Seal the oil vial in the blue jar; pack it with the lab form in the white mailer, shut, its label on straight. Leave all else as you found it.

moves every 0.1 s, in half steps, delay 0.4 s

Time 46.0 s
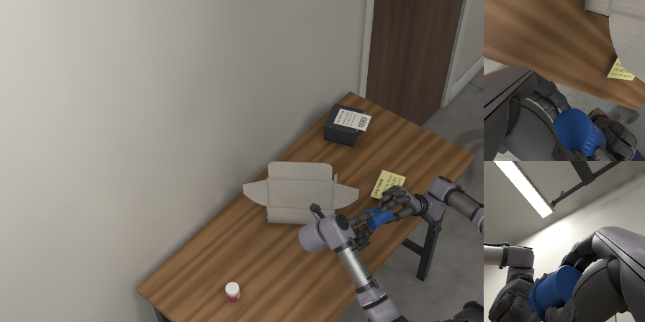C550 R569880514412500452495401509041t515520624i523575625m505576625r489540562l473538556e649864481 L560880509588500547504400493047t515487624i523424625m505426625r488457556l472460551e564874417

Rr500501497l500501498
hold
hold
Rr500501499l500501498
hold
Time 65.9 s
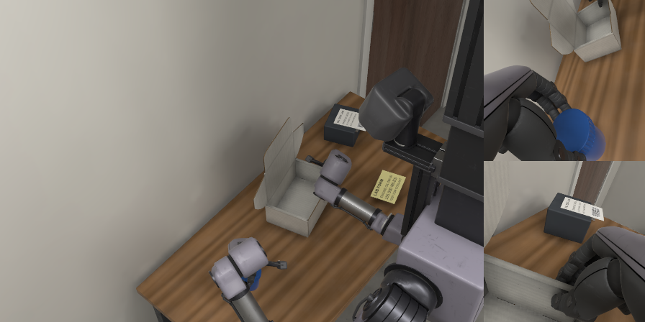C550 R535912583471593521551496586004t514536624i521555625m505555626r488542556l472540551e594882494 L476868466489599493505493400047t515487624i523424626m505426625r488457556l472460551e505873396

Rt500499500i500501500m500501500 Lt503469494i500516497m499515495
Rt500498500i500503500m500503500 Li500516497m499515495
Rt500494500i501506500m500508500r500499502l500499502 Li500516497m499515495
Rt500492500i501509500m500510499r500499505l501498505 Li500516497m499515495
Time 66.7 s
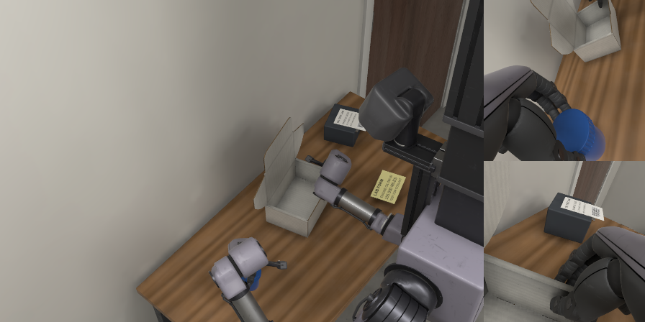C550 R535912583471593521551496586017t514530625i522561625m505562626r488542557l472540552e593882494 L476868466489599493505493400047t514487625i523425625m505426625r488457556l472460551e505873396

R500484500 Lt502469494i500517497m499515495
R502466501500498500500t500501500r500500501 Li500517497m499515495
R513450500503492503500 L501500503i500516496m499514495
R529444501507486504500 L501498504i500516496m499514495
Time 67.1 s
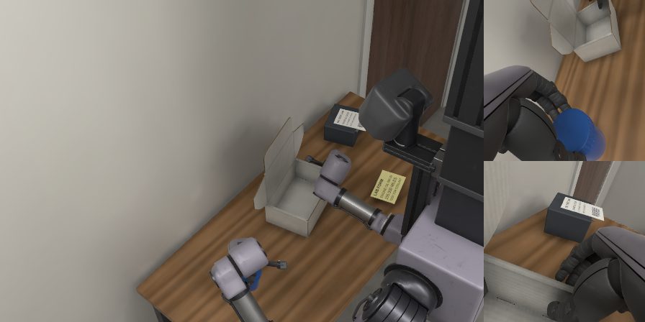C550 R535912583471593521551496586027t515526625i522567625m505567625r489540565l473537558e593882494 L476868466489599493505493400047t515487624i523424625m505426625r488457556l472460551e505873396

R554454501511472506500 L504498508503500499500t503470494i500516497m499514496
R573466502515460505500 L505498512504500499500t503469493i500515497m499514495
R584478500519450500500 L508500515506500500500t503468493i500515497m499514495
R581486497521446494500 L510500516507500498500i500516497m499514495
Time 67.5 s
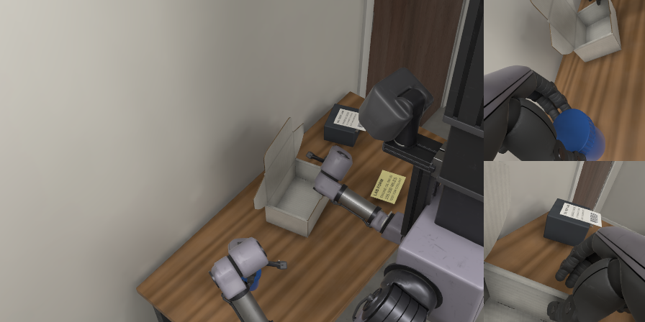C550 R537904583469593521548496588026t515526625i522567625m505567625r489540566l473537559e596883494 L476868466489599493505493400047t515488625i523425625m505427625r488457556l472460551e505873396

R573494496521442488500 L508498515507500498500i500516497m499514496
R563500495518442483500 L508500515505500497500i500516497m499514496
R557504493516442476500 L508500515505502497500i500516497m499514496
R553508492513444473500 L510500516505502497500i500516497m499514495
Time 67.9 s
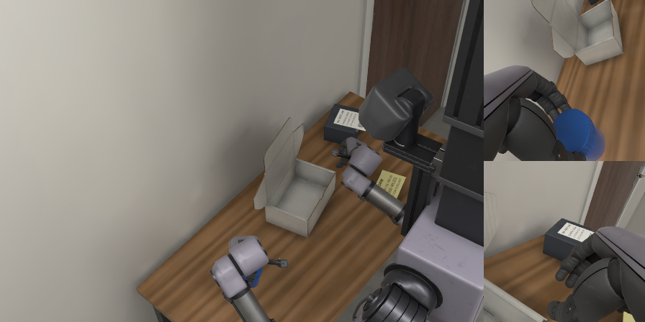C550 R551898583462590521521486597026t515527625i522568625m505567625r489540566l473537559e625885496 L477867469489599496505497400047t515488625i523425625m505426625r488457556l472460551e507874398

R547512492509444471500 L508500513505500497500i500516497m499515495
R547516492507444471500 L510502514503500497500i500516496m499515495
R545520491503446470500 L513504513503502497500i500516496m499514495
R544526489500446468500 L513502513504502495500i500516497m499514495
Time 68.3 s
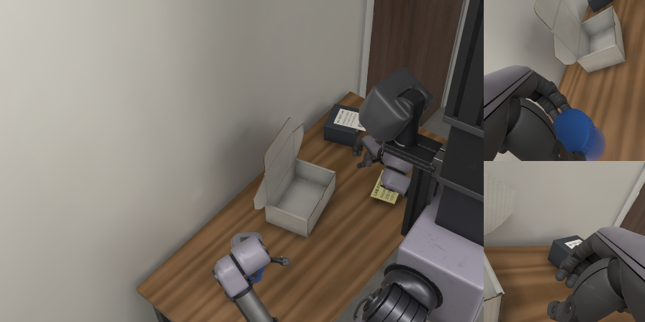C550 R564898582467593518478474594026t515527625i522568625m505567625r489540566l473537559e656873507 L479867472491600500504500400047t515487624i523424625m505426625r488457556l472460551e508875400

R544532487495446471500 L511502510502502494500i500516497m499514495
R547538484492446472500 L511504510502502494500i500516497m499514495
R543538484490454478500 L511504510i500516497m499514496
R539536483489462482500 L510504507501500496500i500516497m499514496
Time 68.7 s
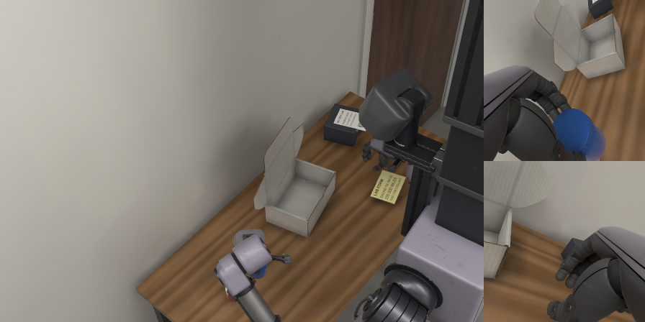C550 R574902579482598512439479576026t515527625i522568625m505567625r489540566l473537559e674850524 L481868475494600503503503400047t515487624i523425625m505426625r488457556l472460551e511876402

R524524491491480489500 Li500516497m499514496
R509510497 Li500516497m499515495
Li500516497m499515495
R500500500500500500500 Li500516497m499515495
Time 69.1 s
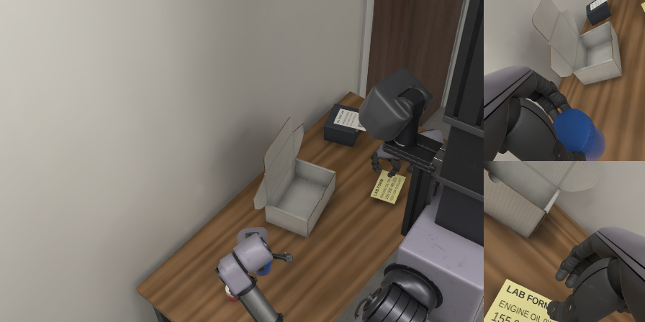C550 R584909576497600503414496551026t515527625i522568625m505567625r489540566l473537559e677827539 L484869477497600504502504400047t515487624i523424625m505426625r488457556l472460551e513877404

Li500516497m499515495
R500500500 Li500516497m499515495
Rt500499500i500501500m500501500 Li500516497m499515495
Rt500495500i500504500m500504500 Li500516497m499515495
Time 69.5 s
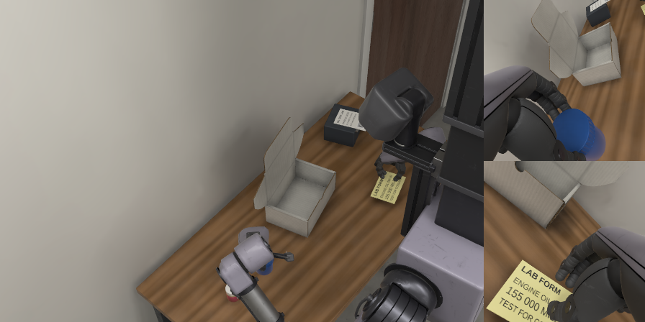C550 R586911575500600500411500545026t515527625i522568625m505567625r489540566l473537559e677826541 L484869477498600504502504400047t515487624i523424625m505426625r488457556l472460551e513877404

Rt500492500i501508500m500508500 Li500516497m499515495
Rt500490500i501510500m500510500 Li500516497m499515495
Rt500489500i501511500m500511500 Li500516497m499515495
Rt500488500i501511500m500511500 Li500516497m499515495
Rt500488500i501511500m500511500 Li500516497m499515495
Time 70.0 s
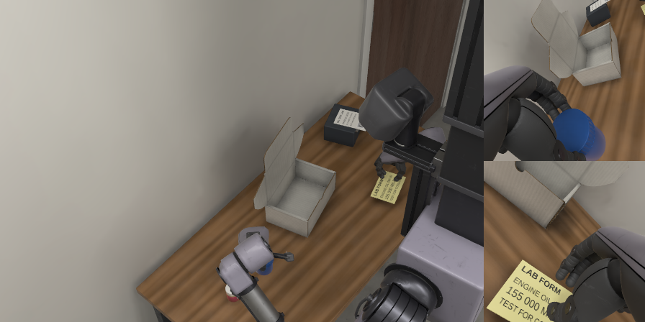C550 R586911575500600500411500545034t515522625i523571625m505571625r489540566l473537559e677826540 L484869477498600504502504400047t515487624i523424625m505426625r488457556l472460551e513877404

Rt500489500i501511500m500511500 Li500516497m499515495
Rt500489500i501510500m500511500 Li500516497m499515495
Rt500489500i501510500m500511500 Li500516497m499515495
Rt500490499m500510500 Li500516497m499515495
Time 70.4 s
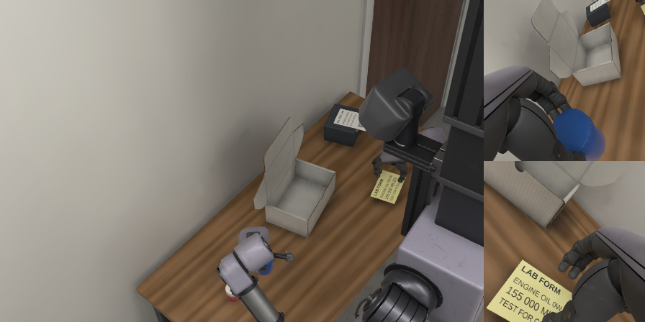C550 R586911575500600500411500545062t515508625i524586626m505585625r489540566l473537559e677826540 L484869477498600504502504400047t515487624i523424625m505426625r488457556l472460551e513877404

Ri501506500 Li500516497m499515495
Li500516497m499515495
Li500516497m499515495
Li500516497m499515495
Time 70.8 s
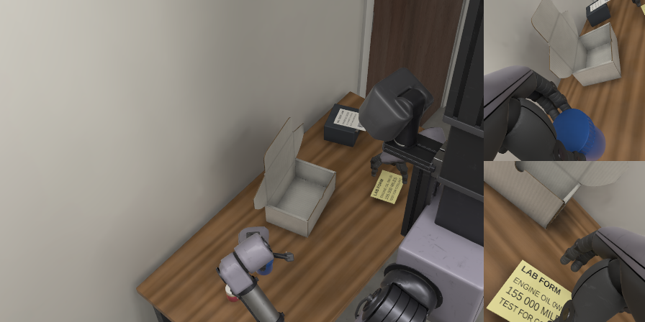C550 R586911575500600500411500545090t515494625i525599626m505599625r489540566l473537559e677826540 L484869477498600504502504400047t515487624i523424625m505426625r488457556l472460551e513877404

Li500516497m499515495
Li500516497m499515495
Li500516497m499515495
Li500516497m499515495
Li500516497m499515495
R502512501 Li500516497m499515495
R502526501 Li500516497m499515495
R501540498 Li500516497m499515495
R501548498 Li500516497m499515495
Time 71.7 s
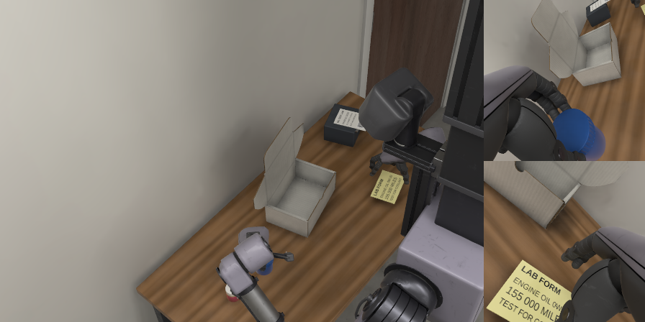C550 R586911575500600500411500545096t515492624i526602626m505602625r489540566l473537559e677826540 L484869477498600504502504400047t515487624i523424625m505426625r488457556l472460551e513877404

R501548498 Li500516497m499515495
R501542498 Li500516497m499515495
R500530500 Lt504469494i500516497m499515495
R499522502 Li500516497m499515495
